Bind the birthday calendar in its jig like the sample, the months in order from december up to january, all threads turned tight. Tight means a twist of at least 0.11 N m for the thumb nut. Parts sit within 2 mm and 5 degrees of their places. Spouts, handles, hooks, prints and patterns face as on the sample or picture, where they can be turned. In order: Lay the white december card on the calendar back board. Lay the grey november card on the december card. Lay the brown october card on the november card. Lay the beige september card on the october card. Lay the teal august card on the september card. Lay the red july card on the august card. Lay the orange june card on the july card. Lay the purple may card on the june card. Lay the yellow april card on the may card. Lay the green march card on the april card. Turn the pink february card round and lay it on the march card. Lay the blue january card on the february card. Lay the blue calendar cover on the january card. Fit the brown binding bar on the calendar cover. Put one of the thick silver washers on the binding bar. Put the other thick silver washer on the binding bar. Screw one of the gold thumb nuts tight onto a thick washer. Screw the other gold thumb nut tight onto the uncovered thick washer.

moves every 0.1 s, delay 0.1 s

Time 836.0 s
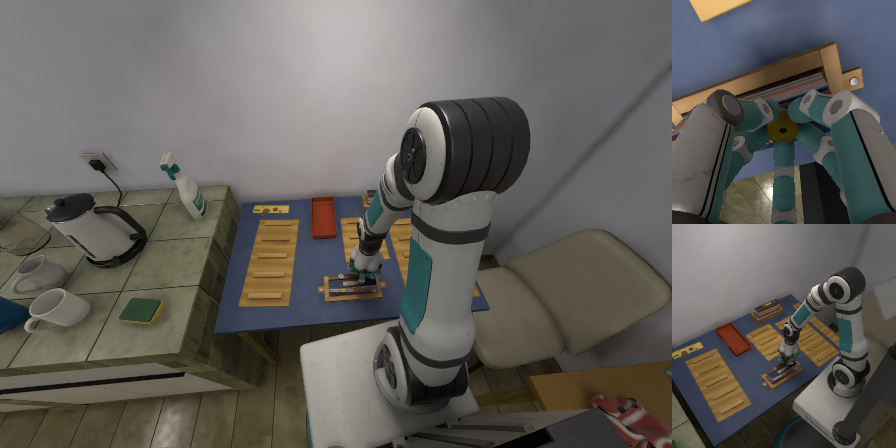C550 R528687352500600500538500407021t500481647i518494646m510514646r489515647l482494647e536534305

R501500499501485500500m501501500r499501500l499500500
R501499499500465500500t500499499i502499500
R501499500500452500500t500497499i503499500m502502500r498502499l497499499
R500499500500449500500i501499500l498499500
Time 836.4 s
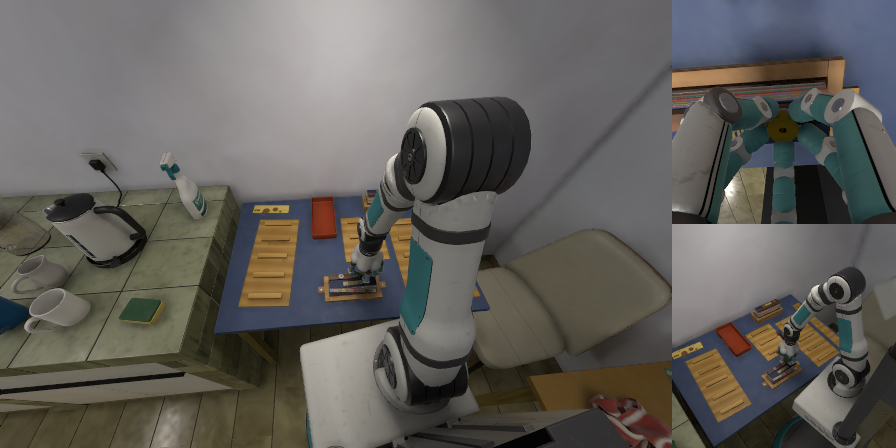C550 R528687352500600501568501427024t500479647i519494646m511516646r488516647l481494647e536534305

R501500499500449499500r499501500
R501500499500448499500m501501500r499501500
R501499499500448500500t500501500i501500500
R501499500500449500500
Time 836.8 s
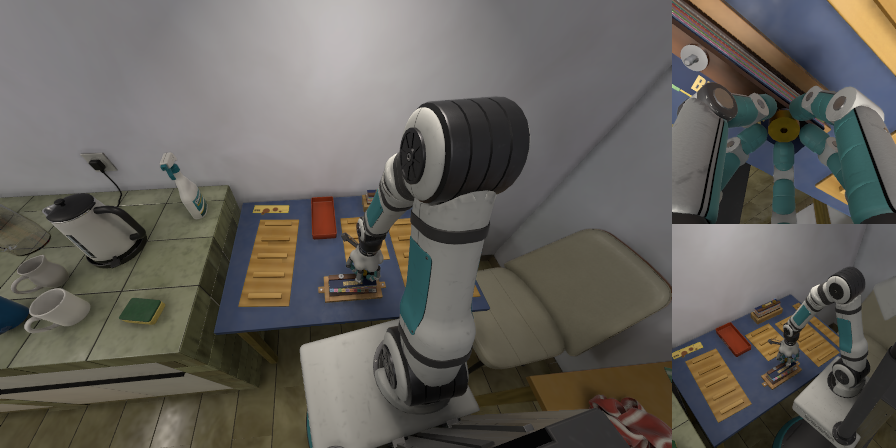C550 R528687352500600500600500495028t500477646i520493646m513517646r487518647l479493647e536534305

R501499500500449500500
R500499500500448500500
R501499499500448500500i500500501
R501500499500449500500
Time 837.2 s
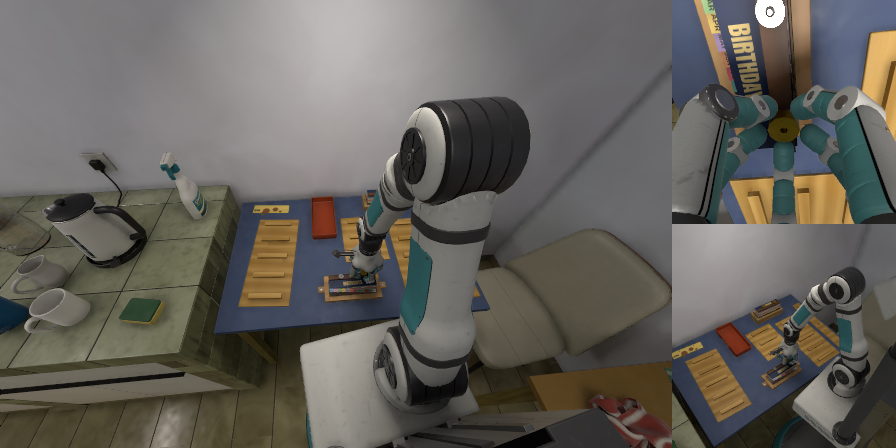C550 R528687352500600501568500574028t500478646i521493646m513517646r487518647l479493647e536534305

R501500499500449500500m500501500
R501499500500448500500
R501499500500448500500
R501499499500449500500
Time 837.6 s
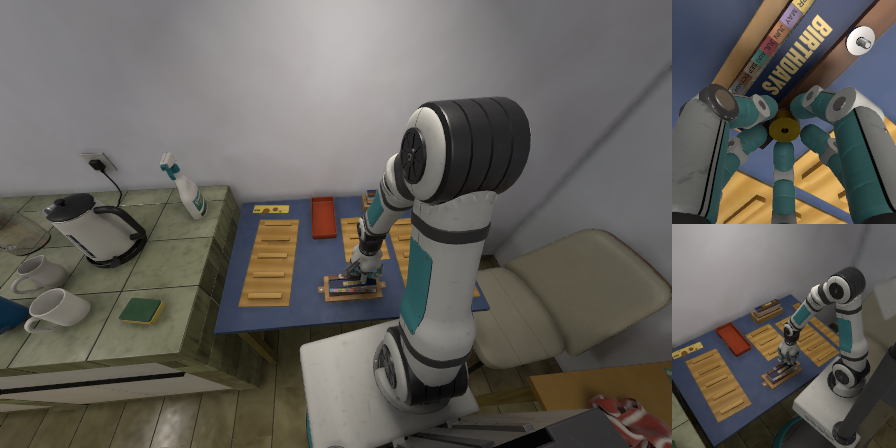C550 R528687352500600500497500600028t500478646i521493647m513518646r487518647l479493647e536534305

R501500499500449500500
R501500499501448500500
R500499500501448500500
R500499499500448499500
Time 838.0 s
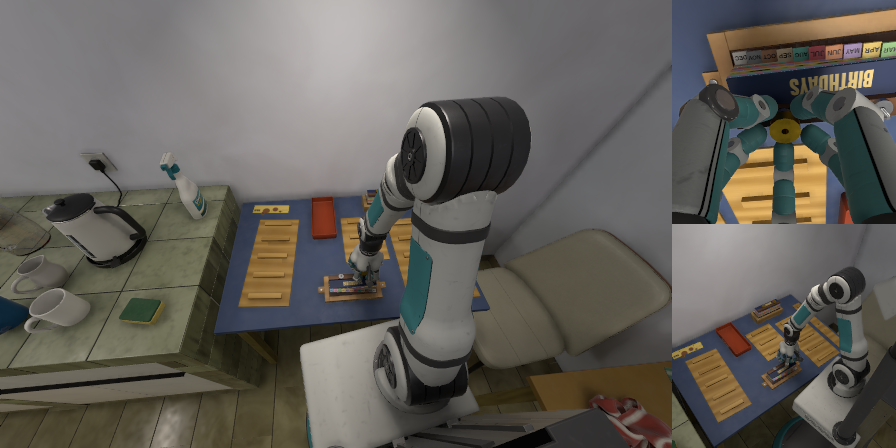C550 R528687352499600501435499576029t500478646i521493647m513518646r487518647l479493647e536534305

R501499499500448499500
R501500499500449500500
R501500500500449500500
R501499500500448500500
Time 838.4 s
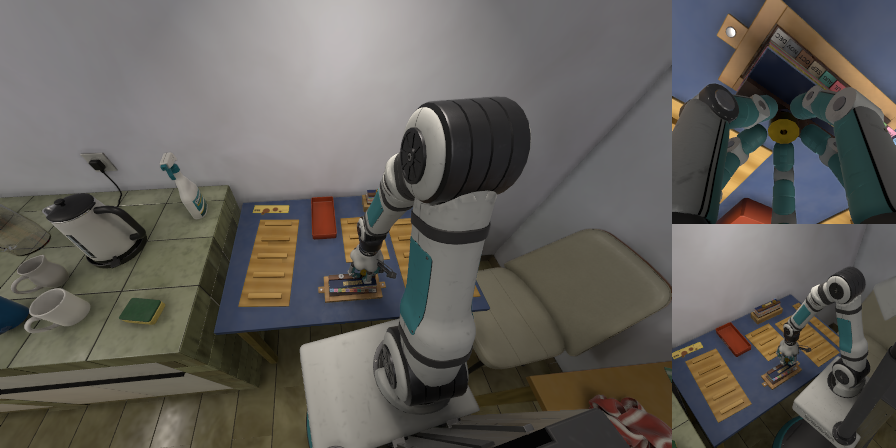C550 R528687352500600500400500499029t500478646i521493647m513518646r487518647l479493647e536534305

R501499499501448500500
R501499499501449500500
R501499499500449499500
R501499500500448499500
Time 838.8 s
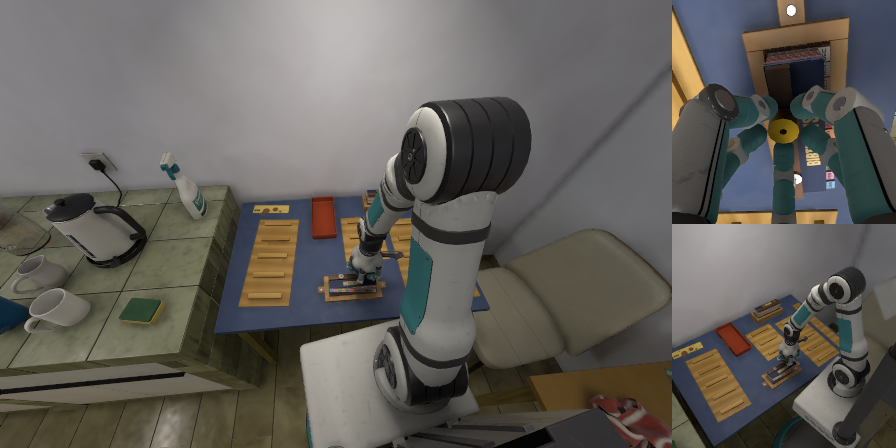C550 R528687352500600501423500436029t500478646i521493647m513518646r487518647l479493647e536534305

R500500500500448500500
R501500499500449500500
R501499499500462500500
R501499499500483500500
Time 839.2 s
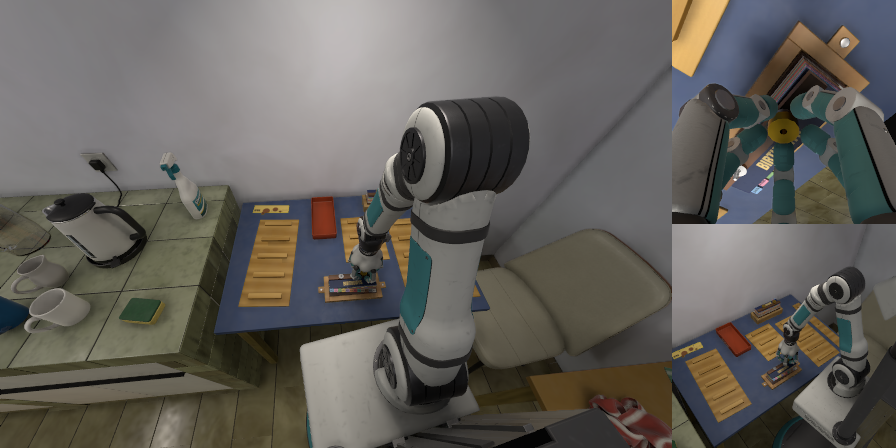C550 R528687352500600500488500401029t500478646i521493647m513518646r487518647l479493647e536534305

hold
hold
Rt500501501i497501500m500499501r501498500l502501500
R501499499501502500500t500504501i494502500m498497501r503496500l505502500
R501499500501503500500t500505500m497496500l505502500
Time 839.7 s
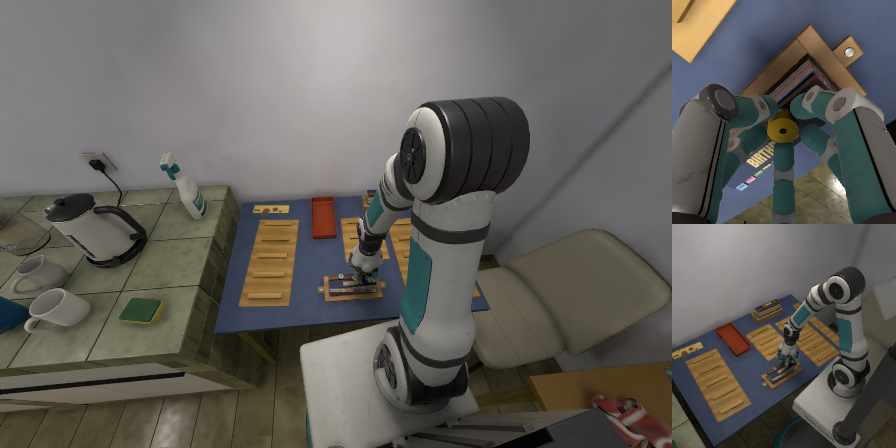C550 R528687352500600500495500400028t500479647i520494647m513518647r487517647l480493647e536534305

R501499500500503500500t500506500i494502500m496495500r503496500l506502500
R501500499500503500500t500501499i498500499m496495499r501499499l500500499
R501500499500506501500t500503498i494502497m497496498r503496498l506502497
R501500499500524501500t500507496i490503494m495493494r505492495l510503494
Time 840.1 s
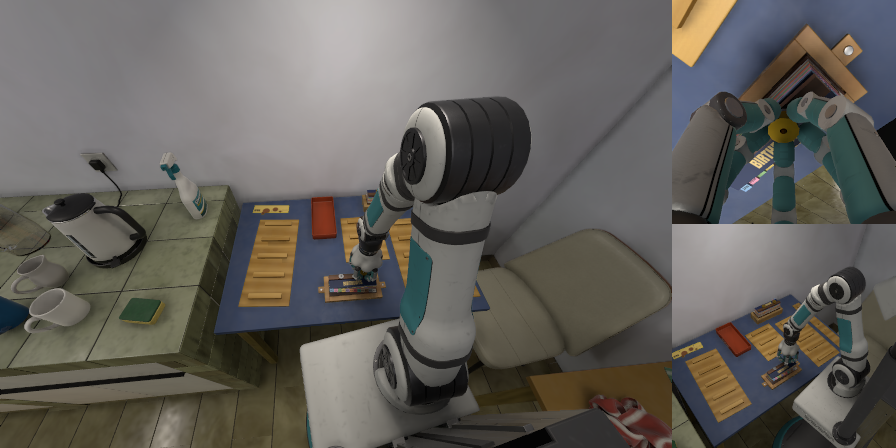C550 R528687352500600501491501400021t500482648i517495648m511515648r489515647l482494648e536534305

R501500500500543500500m495494495r505493496
R500500499500551500500t500506497i492503496m496495496r504494496l509502496
R500499499500552501500i492503496m495494496r504493496l509502496
R501499499500553501500t500506497i491503495m494493496r505492496l510503496
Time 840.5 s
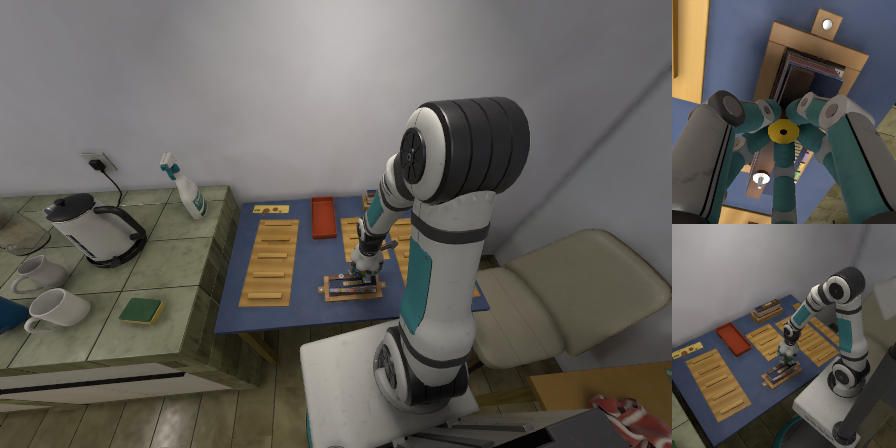C550 R528687352500600501434501425020t500482647i516495647m511515646r490515646l483494647e536534305

R501499499500553501500t500507497i490503495l510503495
R501499500500553500500
R501500500499553500500m494493495r505492495
R500500499500553501500m494492495
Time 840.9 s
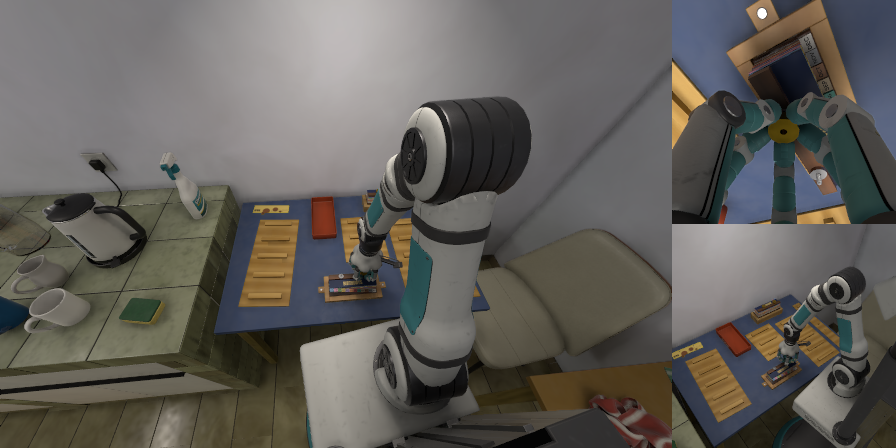C550 R528687352500600501401500485020t500483647i516495647m511515647r490515647l483495647e536534305

R501499499500553501500
R501499499500553501500
R501500500500553500500
R501500499500553500500
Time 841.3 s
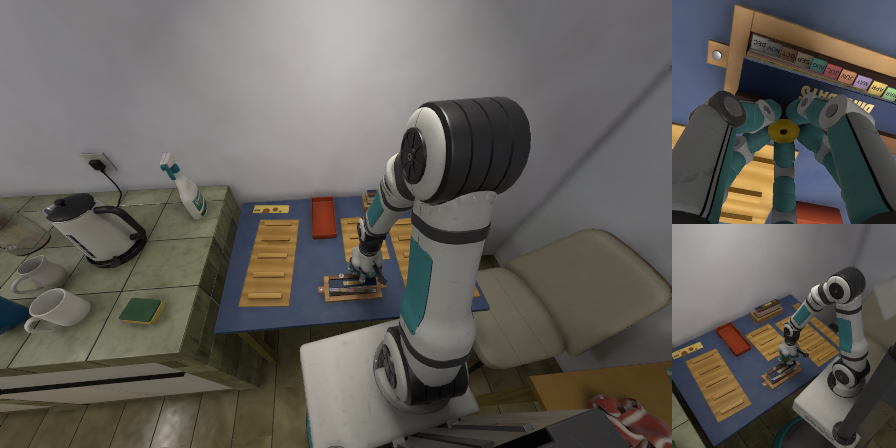C550 R528687352500600501420499560020t500483647i516495647m511514647r490515646l483494647e536534305

R501499499500553501500
R501499499500553501500
R501500499500553501500
R501500499500553501500
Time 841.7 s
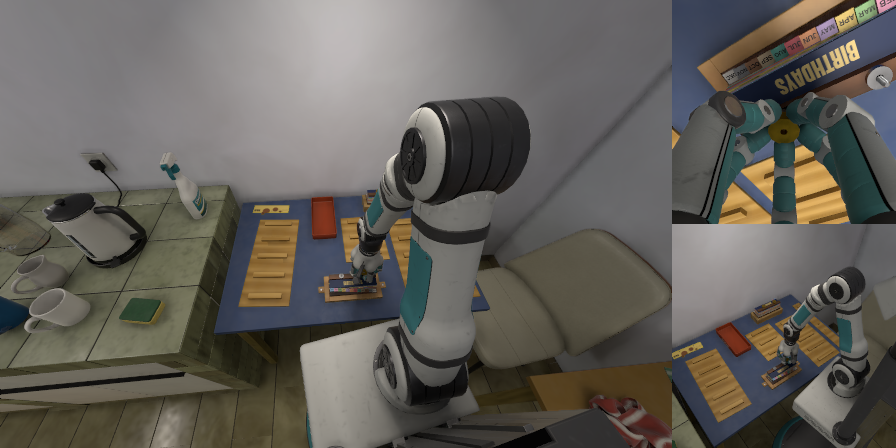C550 R528687352500600501487499599020t500483647i516495647m511514647r490515646l483495647e536534305

R501500499500553500500
R501500499500553500500
R501500499500553501500m493493495r504491495
R501499499500553501500
